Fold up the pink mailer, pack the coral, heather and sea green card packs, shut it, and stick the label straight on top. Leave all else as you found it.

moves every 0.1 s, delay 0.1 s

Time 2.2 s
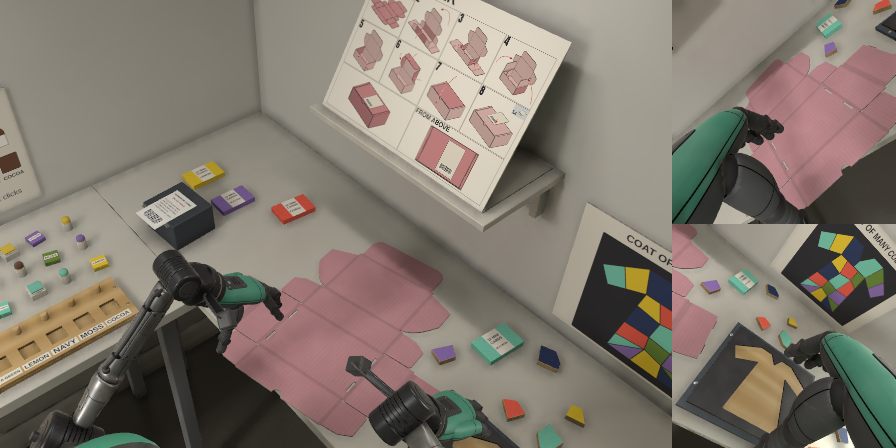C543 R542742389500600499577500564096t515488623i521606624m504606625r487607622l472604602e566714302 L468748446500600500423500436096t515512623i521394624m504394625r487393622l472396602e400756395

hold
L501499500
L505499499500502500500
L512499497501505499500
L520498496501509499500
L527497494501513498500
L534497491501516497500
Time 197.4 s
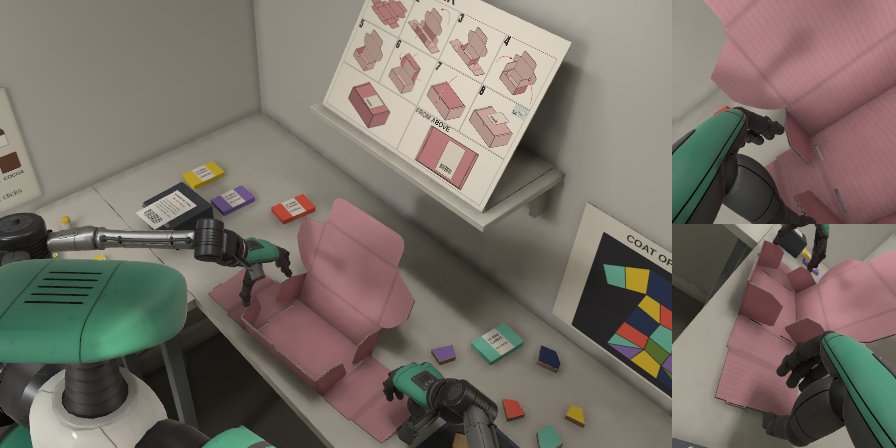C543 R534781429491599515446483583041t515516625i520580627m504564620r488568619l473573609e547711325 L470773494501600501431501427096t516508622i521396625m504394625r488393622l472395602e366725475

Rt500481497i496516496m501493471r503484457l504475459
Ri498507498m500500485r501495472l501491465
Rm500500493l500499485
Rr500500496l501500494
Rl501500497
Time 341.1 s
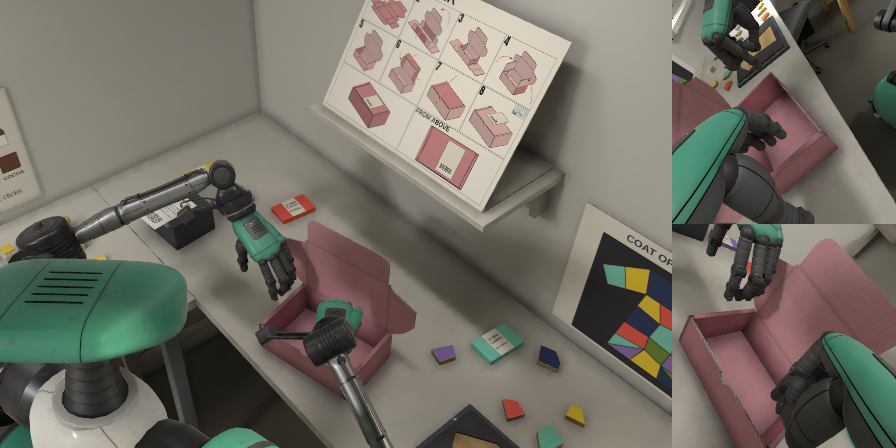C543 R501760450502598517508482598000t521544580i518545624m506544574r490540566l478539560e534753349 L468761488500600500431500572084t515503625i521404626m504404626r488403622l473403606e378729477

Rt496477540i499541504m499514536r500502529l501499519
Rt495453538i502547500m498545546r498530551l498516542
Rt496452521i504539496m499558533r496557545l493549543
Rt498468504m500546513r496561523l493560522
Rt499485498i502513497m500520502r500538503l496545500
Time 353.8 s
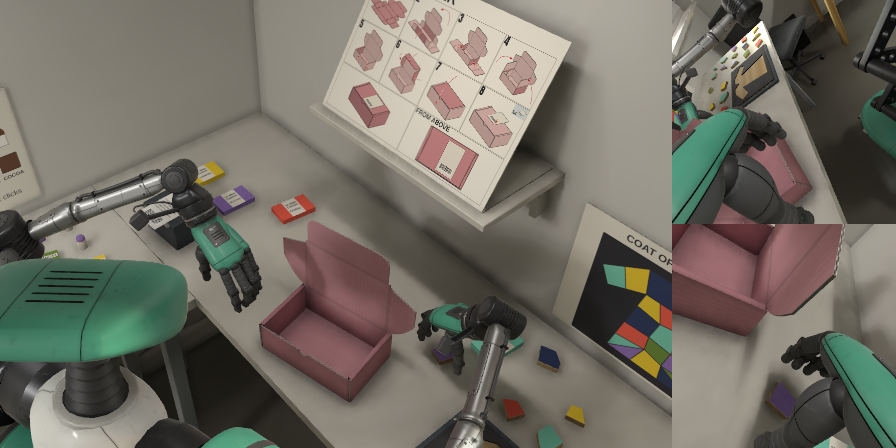C543 R554781461499600500445500583084t515497624i521596626m504597625r487597622l472598606e537741367 L453746468500600500431500572084t515503625i521404626m504404626r488403622l473403606e361723474

hold
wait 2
R500500500
R501500500
hold
hold
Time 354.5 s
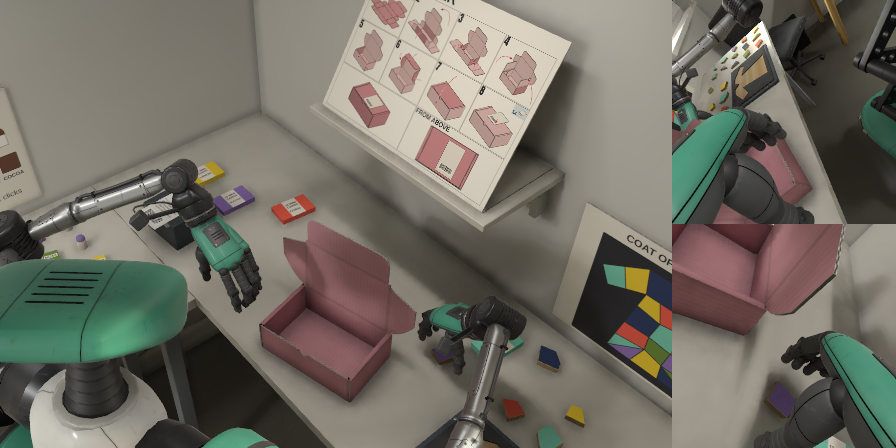C543 R555781460500600500445500584084t515497624i521596626m504597625r487597622l472598606e537741367 L453746468500600500431500572084t515503625i521404626m504404626r488403622l473403606e361723474

hold
B502498500
R500499500 B508494500
B516488500
R502501501500500500500 B525481500
R503503501 B531476500
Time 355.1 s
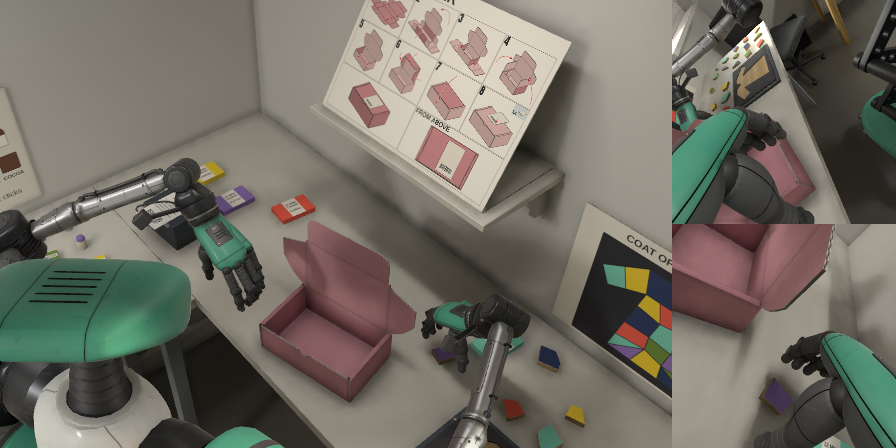C543 R557780461500600500445500583084t515497624i521596626m504597625r487597622l472598606e541741368 L456746468501600500431500572084t515503625i521404626m504404626r488403622l473403606e364723475

B535474500
B534474500
B532476500
B527479500
B520485500
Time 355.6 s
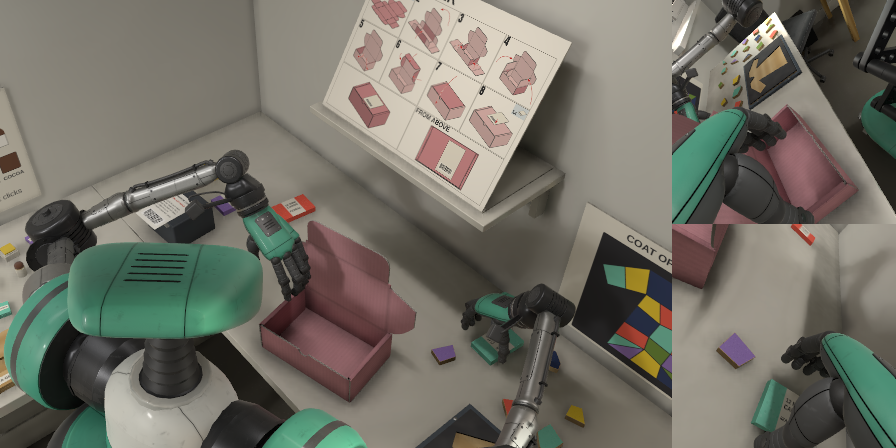C543 R578781468500600500445500584084t515497624i521596626m504597625r487597622l472598606e560741374 L477746475500600500431500572084t515503625i521404626m504404626r488403622l473403606e384723481

B511491500
hold
hold
hold
hold
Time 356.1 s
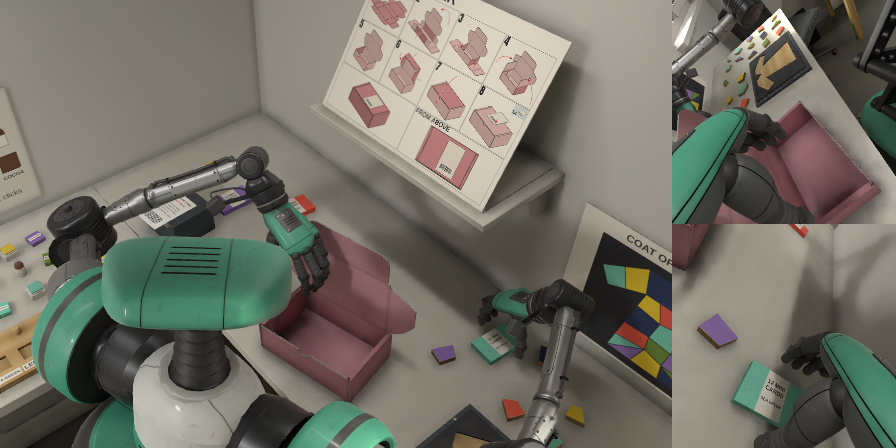C543 R584781470500600500445500583084t515497624i521596626m504597625r487597622l472598606e567741376 L483746477500600500431500572084t515503625i521404626m504404626r488403622l473403606e391723483

hold
R498503503
R493504505
R493504505
hold
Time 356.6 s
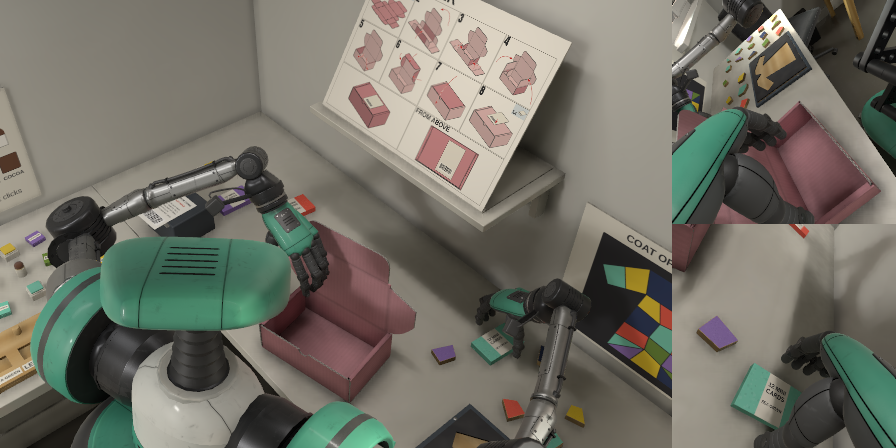C543 R583782471500600500445500583084t515497624i521596626m504597625r487597622l472598606e567741377 L483746477500600500431500572084t515503625i521404626m504404626r488403622l473403606e391723483

hold
hold
R502510502500499500500t500505500i500496500m500495500r500495500l500496502
R503520504500498500500
R502522504t500505500i500496500m500495500r500495500l500496502
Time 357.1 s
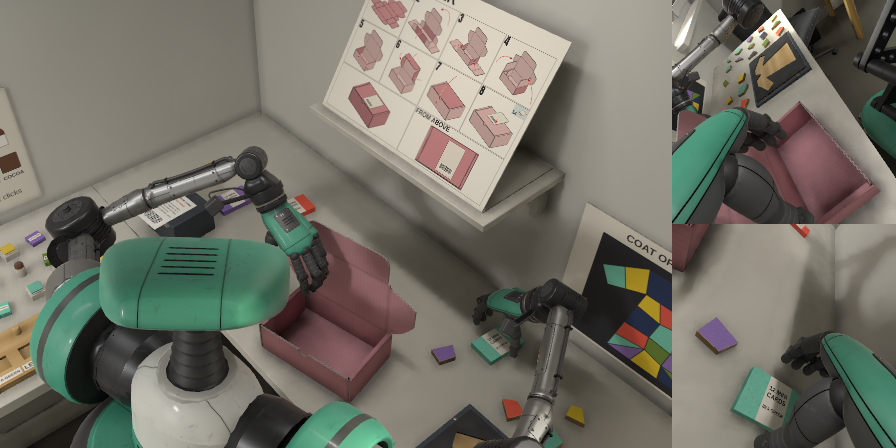C543 R583783472500600500445500583082t515498624i521595626m504595625r487596622l472597606e566742378 L483746477500600500431500572084t515503625i521404626m504404626r488403622l473403606e391723483

R502515502t500505500i500496500m500495500r500495500l500496502
R501508500t500505500i500496500m500495500r500495500l500496501
R500503499t500505500i500496500m500495500r500495500l500495501
R500501499t500505500i500496500m500495500r500495500l500496500
Ri500496500m500495500r500495500l500499499
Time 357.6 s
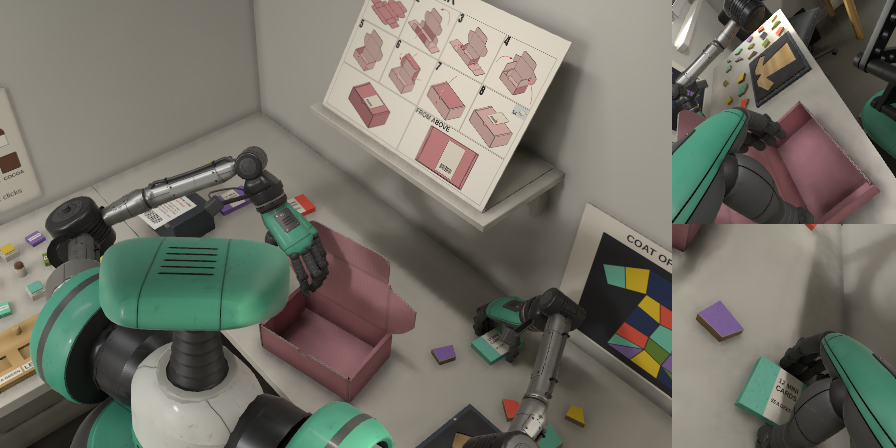C543 R584790473500600500443500582067t515506624i521588626m504587625r487587622l473587610e564743380 L483746477500600500431500572084t515503625i521404626m504404626r488403622l473403606e391723483

Rt500505500i500496500m500495500r500495500l499502499
R500501500t500505500i500496500m499495500r500495500l499503498
Rt500505500i500496500m499495500r500495500l499503498
Rt500501500i500495500m500495500r500495500l499503498
Ri500495500m501500500r501500500l499508498
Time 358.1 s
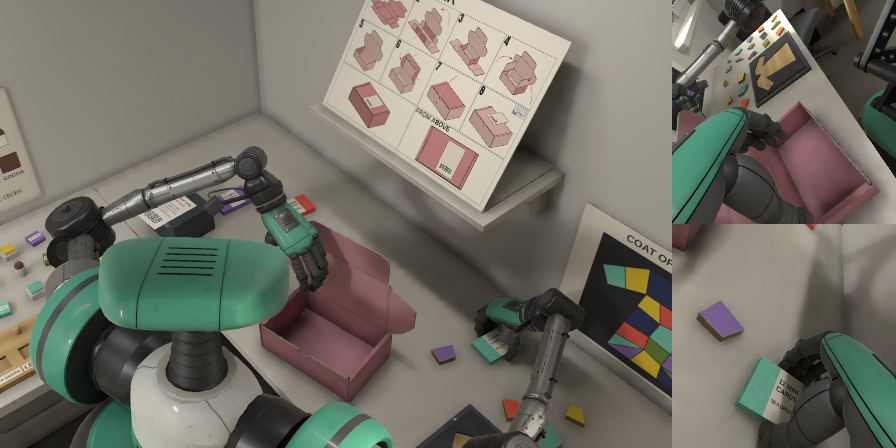C543 R584790473500600500444500583057t515510624i521582626m504580625r487580622l473582611e564743380 L483746477500600500431500572084t515503625i521404626m504404626r488403622l473403606e391723483

Ri500495500m500501500r500501500
Rt500504500i500498500m500499500r500499500
Rt501512499i500495499m500496499
Rt501520498i499491499m500494499r500497499
Rt501523498i499489499m500494499r500497499
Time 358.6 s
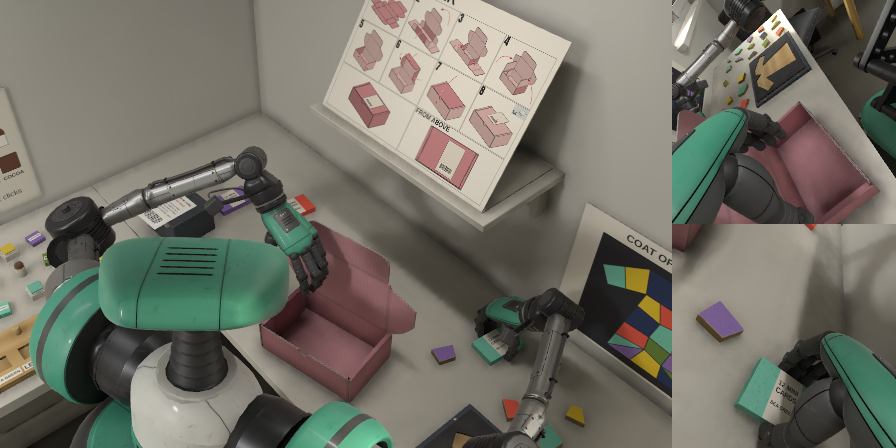C543 R584790473500600500444500583055t515509624i521579626m504579625r487579622l472590609e564743380 L483746477500600500431500572084t515503625i521404626m504404626r488403622l473403606e391723483

Rt501523497i499488498m500493499
Rt501522497i500488498
hold
Le504510499
Le508520498
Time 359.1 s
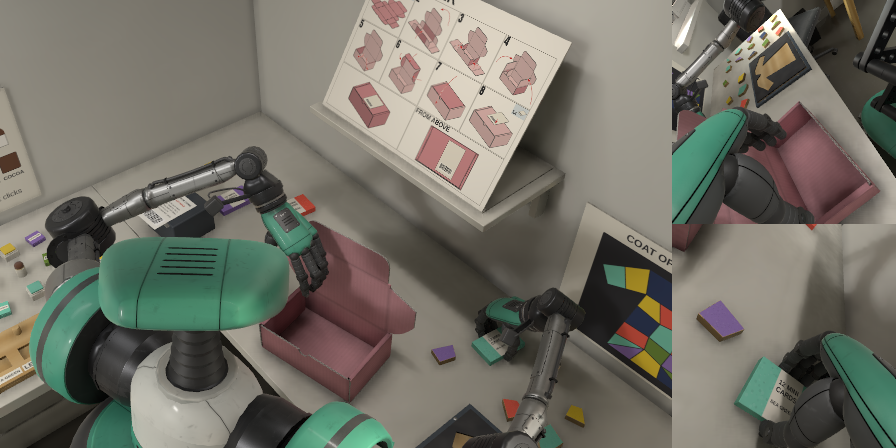C543 R584790473500600500444500583053t515511624i521578625m504578625r487578621l472590609e564743380 L483746477500600500431500572084t515503625i521404626m504404626r488403622l473403606e391723483

Le512527496
Le514528495
L500500500e516529494
Le519530493
Le518526493
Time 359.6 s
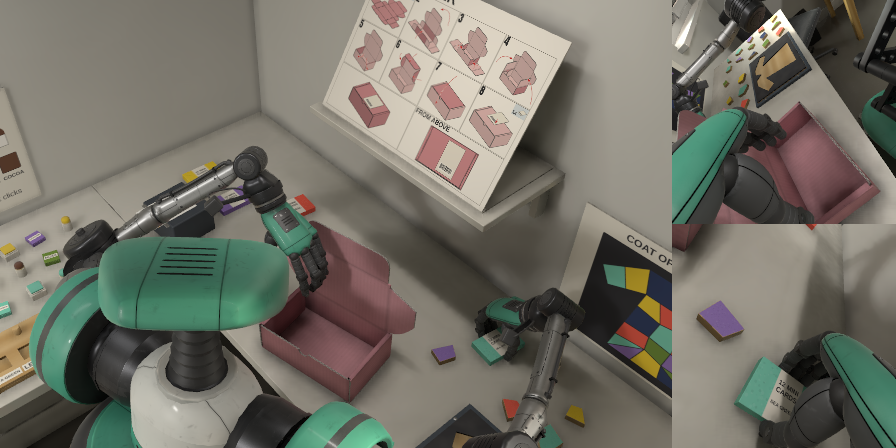C543 R584790473500600500444500583053t515511624i521578625m504578625r487578621l472590609e564743380 L483746477501600500431500572084t515503625i521404626m504404626r488403622l473403606e398739481

L500500500
hold
L499500500
hold
hold
R496488497t500522497 L491504504499492499500
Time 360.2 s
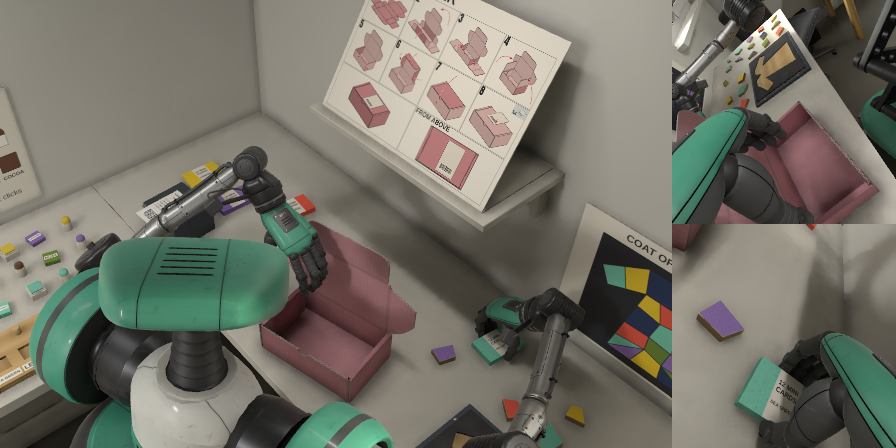C543 R584790473500600500443500583053t515511624i521578625m504578625r487578621l472590609e564743380 L483746477500600500431500572084t515503625i521404626m504404626r488403622l473403606e401742479

R491475492500499500500 L482507509499484498500
R480470482500498500500 L476509512499480497500
R469475473500498500500 L476509511499480496500
R462481466500497500500 L477509511499480497500e457497479
R459483463500497501500 L477509511499480497500e459494477
